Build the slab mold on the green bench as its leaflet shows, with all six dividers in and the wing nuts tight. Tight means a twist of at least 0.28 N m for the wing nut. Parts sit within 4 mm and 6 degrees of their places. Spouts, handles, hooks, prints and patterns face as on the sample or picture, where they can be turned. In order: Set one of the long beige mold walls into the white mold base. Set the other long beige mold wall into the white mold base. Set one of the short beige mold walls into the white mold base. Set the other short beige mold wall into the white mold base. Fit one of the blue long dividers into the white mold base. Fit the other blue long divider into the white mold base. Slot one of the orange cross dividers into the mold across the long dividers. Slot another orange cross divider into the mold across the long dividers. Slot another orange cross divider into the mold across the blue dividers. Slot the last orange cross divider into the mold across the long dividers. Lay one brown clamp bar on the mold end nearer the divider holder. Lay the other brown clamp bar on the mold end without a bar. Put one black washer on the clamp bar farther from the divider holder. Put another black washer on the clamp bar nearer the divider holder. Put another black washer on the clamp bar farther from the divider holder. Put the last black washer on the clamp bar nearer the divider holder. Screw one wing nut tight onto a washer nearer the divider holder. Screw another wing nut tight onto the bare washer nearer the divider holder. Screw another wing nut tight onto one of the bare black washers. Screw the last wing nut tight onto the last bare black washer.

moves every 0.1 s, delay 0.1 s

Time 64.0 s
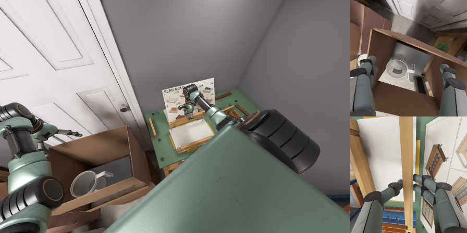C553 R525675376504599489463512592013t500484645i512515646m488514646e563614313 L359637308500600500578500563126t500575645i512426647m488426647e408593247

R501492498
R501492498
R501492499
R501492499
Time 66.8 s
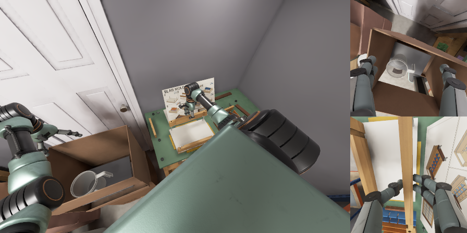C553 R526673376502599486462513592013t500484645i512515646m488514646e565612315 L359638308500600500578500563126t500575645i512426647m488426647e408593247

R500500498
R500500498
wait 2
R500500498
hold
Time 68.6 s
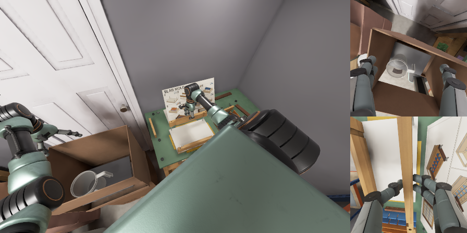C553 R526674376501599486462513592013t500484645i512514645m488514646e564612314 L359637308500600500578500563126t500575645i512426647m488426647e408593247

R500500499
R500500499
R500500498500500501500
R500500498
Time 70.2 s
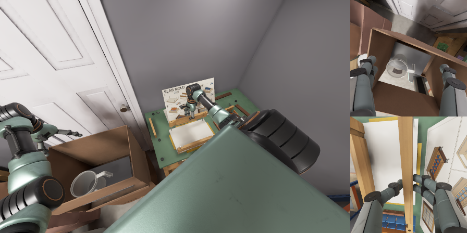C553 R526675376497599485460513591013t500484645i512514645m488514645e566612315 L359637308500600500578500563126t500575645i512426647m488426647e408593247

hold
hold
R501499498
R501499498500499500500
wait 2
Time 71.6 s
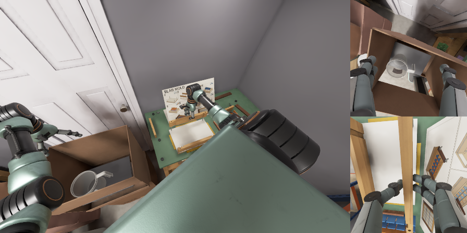C553 R526675377497599485461512591013t500484645i512514645m488514645e566612315 L359638308500600500578500563126t500575645i512426647m488426647e408593247

hold
hold
R500497498500500499500
R500495498500501498500
R500493499501501498500
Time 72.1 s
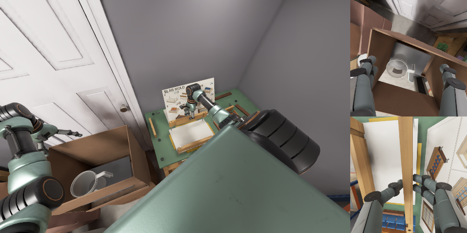C553 R526675376498599485460513591013t500484645i512515646m488514645e566612315 L359637308500600500578500563126t500575645i512426647m488426647e408593247

R500492499
R500490498501500498500
R500489498501501498500
R500499497500500500500
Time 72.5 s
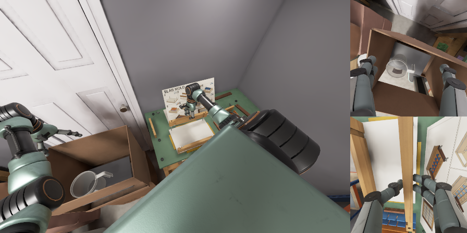C553 R526673376500599486461513591013t500484645i512515646m488514645e566612314 L359637308500600500578500563126t500575645i512426647m488426647e408593246

R500502498500500500500
hold
hold
hold
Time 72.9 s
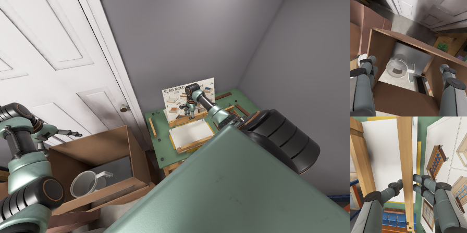C553 R526675376500599486462513591013t500484645i512514646m488514645e565612314 L359638308500600500578500563126t500575645i512426647m488426647e408593246

hold
R499496498501500499500
R498497497502501497500
R497496497503502496500
R497495497503502497500
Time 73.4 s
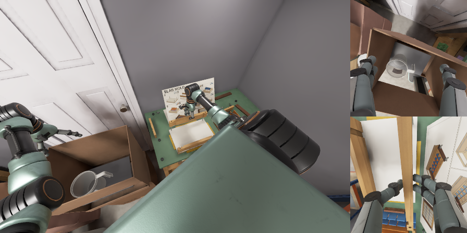C553 R526675376501599487462513592013t500484645i512514646m488514645e565613314 L359637308500600500578500563126t500575645i512426647m488426647e408593246

R500498498500500500500
R499498498500500500500
R499497498500500500500
hold
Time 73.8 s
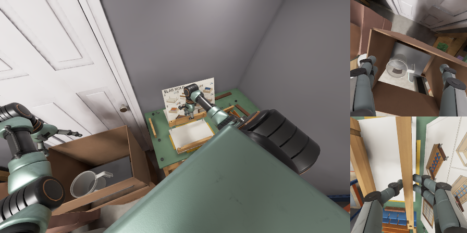C553 R526675376503599488463512592013t500484645i512514646m488514645e564613313 L359637308500600500578500563126t500575645i512426647m488426647e408593246

hold
hold
R498499498
R498508497501501499500
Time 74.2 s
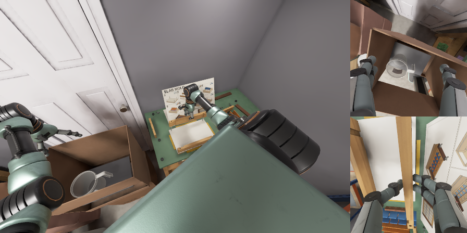C553 R526675376503599488463512592013t500484645i512514646m488514645e564613313 L359637308500600500578500563126t500575645i512426647m488426647e408593246

R498517497
R499525497
R499527498m500483493
R499528498
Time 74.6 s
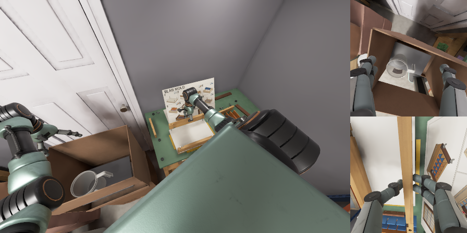C553 R525682376504599489464512593013t500484645i512514646m488514645e561615313 L359638308500600500578500563126t500575645i512426647m488426647e408593247

R499526498
R499518499
R499510499
R499504499
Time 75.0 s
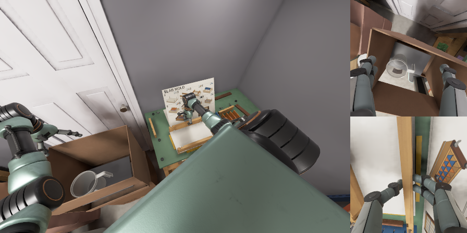C553 R525692376504599489464512593013t500484645i512514646m488513645e557616312 L359637308500600500578500563126t500575645i512426647m488426647e408593247

hold
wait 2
R499501498t500511496i500494498m500492497
Rt500501500i500500501m500499500
R499500498t500499500i500502500m500501500
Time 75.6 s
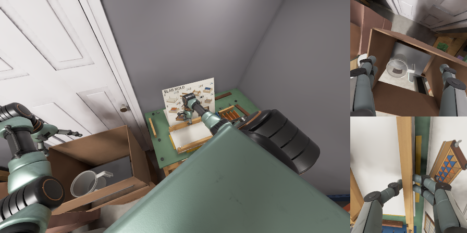C553 R525692377504599490464511593014t500483645i512514646m488514645e556616312 L359638308500600500578500563126t500575645i512426647m488426647e408593247

R500498498t500497500i500503500m500503500
R500490498t500497500i500504500m500504500
R500480497t500495500i500506500m500506501
R495470493t500495500i500506500m500506501
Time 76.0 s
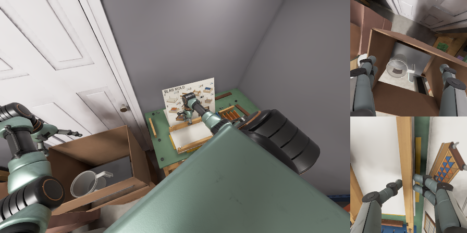C553 R525690376504599489464511593021t500480645i512518646m488517645e557616312 L359638308500600500578500563126t500575645i512426647m488426647e408593247

R489465489i500505500m500505501
R483468484
R480474482
R481481484m500502500
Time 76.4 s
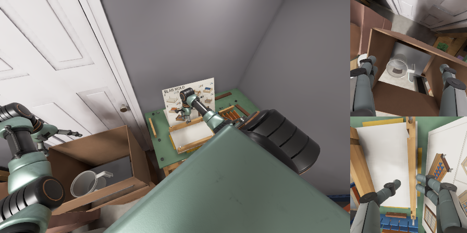C553 R519678372504599490464511593030t500475645i512523646m488522646e560617310 L359637308500600500578500563126t500575645i512426647m488426647e408593247

R487487488
R494493493
hold
hold
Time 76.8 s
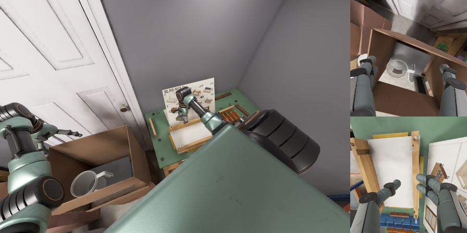C553 R515673368504599489464511593031t500475645i512523646m488524646e559618308 L359638308500600500578500563126t500575645i512426647m488426647e409593247

hold
hold
hold
B500498499
B500490495
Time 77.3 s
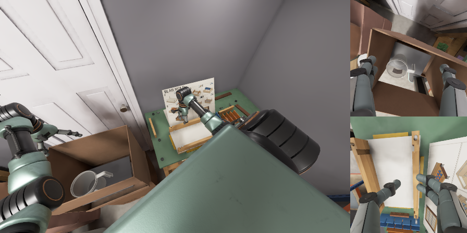C553 R515673368504599489464511593031t500475645i512523646m488524646e558618308 L359638308500600500578500563126t500575645i512426647m488426647e408593247

B500479490
B500468484
B501458479
B501449474
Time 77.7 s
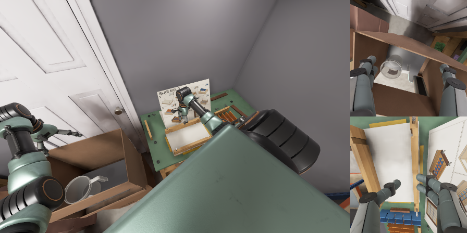C553 R516673369504599490464511593031t500475645i512523646m488524646e558618309 L359638309501600500578500563126t500575645i512426647m488426647e408593246

B500441470
B499435467
B499433466
B500430464
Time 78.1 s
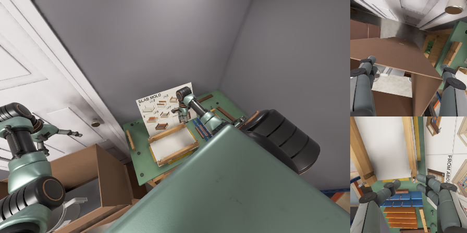C553 R515673368504599489464512593031t500475645i512523646m488524646e555618306 L359638308500600500578500563126t500575645i512426647m488426647e406593243

B499428463
B499430464
B499434466
B500437468
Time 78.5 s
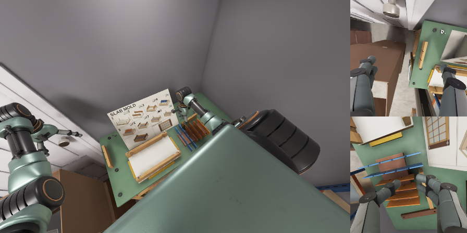C553 R515673368504599489464512593031t500475645i512523646m488524646e554618306 L359637308500600500578500563126t500575645i512426647m488426647e405593242

B500445472
B500452475
B500461480
B500472486
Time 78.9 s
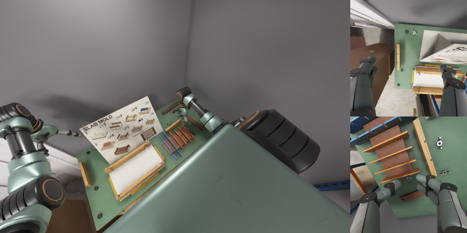C553 R514673367503599489464512593031t500475645i512523646m488524646e555618306 L358637308500600499578501563126t500575645i512426647m488426647e405593244

B500482491
hold
hold
hold
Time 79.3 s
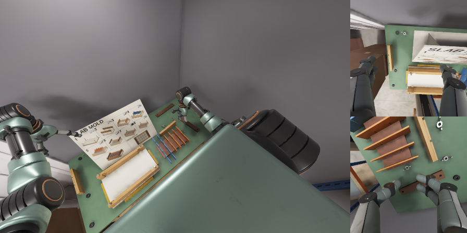C553 R514673367503599489464512593031t500475645i512523646m488524646e557618307 L358637307500600499578501563126t500575645i512426647m488426647e407593246

hold
hold
hold
hold
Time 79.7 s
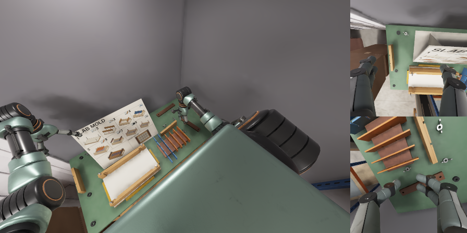C553 R515673368504599489464511593031t500475645i512523646m488524646e559618309 L359638308500600500578500563126t500575645i512426647m488426647e409593247

hold
hold
L499501496t500499500i500501500m500501500
L499509491499500501500t500491500i500509500m500509500
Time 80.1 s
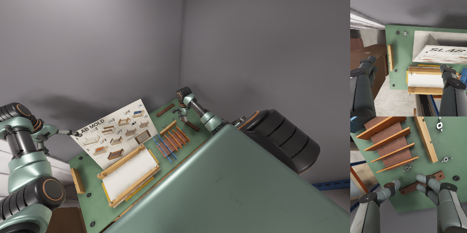C553 R515673368504599489464511593031t500475645i512523646m488524646e558618308 L359637308500600500578500563126t500575645i512426647m488426647e408593247

L498520484498500502500t500488500i500512500m500512500
L496533475497499503500t500489500i500511500m500511500
L495543468497499505500t500491500i500511500m500511500
L494548464497499505500t500493500i500511500m500511500
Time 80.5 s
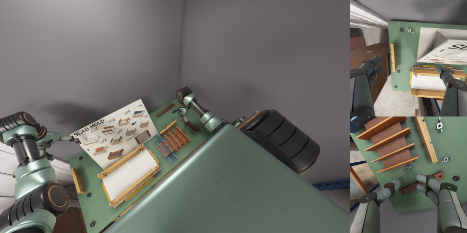C553 R515673368504599489464511593031t500475645i512523646m488524646e558618308 L357648301497600496577505564107t500563646i512438647m488438647e409598243

L494547464496499505500t500494500i500511500m500511500
L494547464496499505500t500494500i500511500m500511500
L494548465496499505500t500494500i500511500m500511500
L494545467497500505500t500493500i500511500m500511500
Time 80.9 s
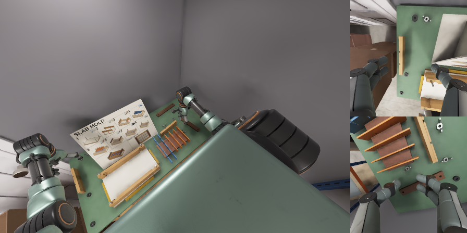C553 R515673368504599489464511593031t500475645i512523646m488524646e558618309 L355668287490599491576513564087t500555646i512451647m488451647e413609233

L496543469497500505500t500492500i500511500m500511500
L497534477497499503500t500491500i500512500m500512500
L498524487498499502500t500491500i500512500m500512500
L499512495t500491500i500512500m500512500
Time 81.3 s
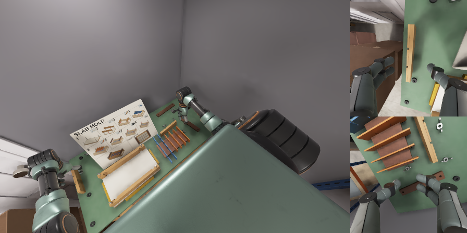C553 R515673368504599489464511593031t500475645i512523646m488524646e558618309 L352684276485598486574520564064t500546646i512464647m488464647e415614226

L501504498t500491500i500512500m500512500
Lt500489500i500506500m500506500
Lt500488500i500505500m500505500
L501499499t500487500
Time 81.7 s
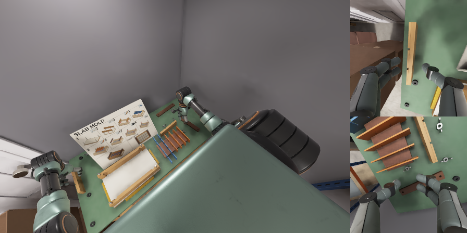C553 R515673368504599489464511593031t500475645i512523646m488524646e558618309 L352686276484598486574521564042t500535646i512476647m488476647e415614226

Lt500496499i500505499m500505499
Lt500487495i500512496m500512496
Lt500497500i500500499m500500499
Li500497501m500497501
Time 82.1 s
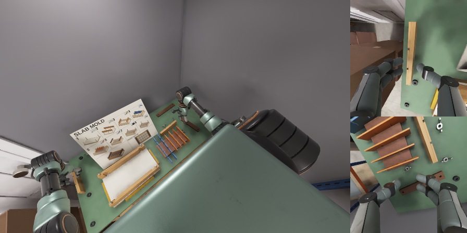C553 R515673368504599489464511593031t500475645i512523646m488524646e558618309 L352686276484598486574521564022t500522644i512483645m488483645e415614226

Lt500502502i500494502m500494502
hold
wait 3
L501498498
hold
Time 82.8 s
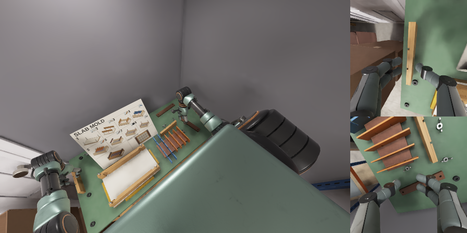C553 R515673368504599489464511593031t500475645i512523646m488524646e558618309 L352686276484598486574521564027t500523646i512478647m488478647e415614226

hold
hold
L498506498501500500500
L496514498
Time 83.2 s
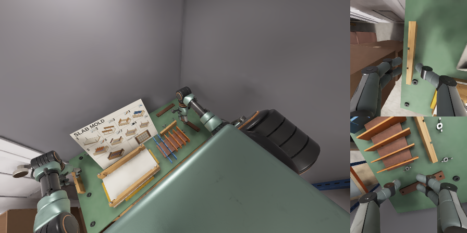C553 R515673368504599489464511593031t500475645i512523646m488524646e558618309 L353686276484598486574521564027t500523646i512478647m488478647e415614226

L497519498
L499520498
L500517499
L501512499
